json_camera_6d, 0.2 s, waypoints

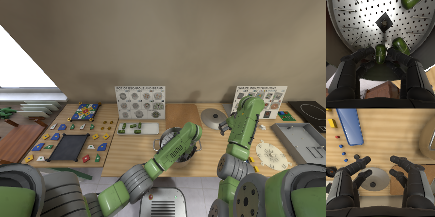R 411 148 701, 0 65 76, -100 0 0, 43, tips 18 -30 146, 18 30 146, -18 30 146, -18 -30 146. L 148 280 696, 5 68 73, 64 -59 50, 28, tips 18 22 147, 18 -22 147, -18 -22 146, -18 22 146. Base. Head 0 49. Camera 831, 0 -65 -76
{"right": {"position": [0.411, 0.148, 0.701], "rotation": [-0.001, 0.760, -0.650, -1.000, -0.001, 0.000], "gripper": 0.043, "thumb": [0.018, -0.030, 0.146], "index": [0.018, 0.030, 0.146], "middle": [-0.018, 0.030, 0.146], "ring": [-0.018, -0.030, 0.146]}, "left": {"position": [0.148, 0.280, 0.696], "rotation": [-0.770, -0.439, 0.463, 0.636, -0.587, 0.500], "gripper": 0.028, "thumb": [0.018, 0.022, 0.147], "index": [0.018, -0.022, 0.147], "middle": [-0.018, -0.022, 0.146], "ring": [-0.018, 0.022, 0.146]}, "base": [0.000, 0.000, 0.000], "head": [0.001, 0.861]}

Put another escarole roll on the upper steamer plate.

{"right": {"position": [0.411, 0.148, 0.701], "rotation": [-0.001, 0.760, -0.650, -1.000, -0.001, 0.000], "gripper": 0.044, "thumb": [0.018, -0.030, 0.146], "index": [0.018, 0.030, 0.146], "middle": [-0.018, 0.030, 0.146], "ring": [-0.018, -0.030, 0.146]}, "left": {"position": [0.148, 0.272, 0.686], "rotation": [-0.770, -0.439, 0.462, 0.636, -0.587, 0.501], "gripper": 0.028, "thumb": [0.018, 0.021, 0.147], "index": [0.018, -0.022, 0.147], "middle": [-0.018, -0.022, 0.146], "ring": [-0.018, 0.022, 0.146]}, "base": [0.000, 0.000, 0.000], "head": [-0.002, 0.861]}
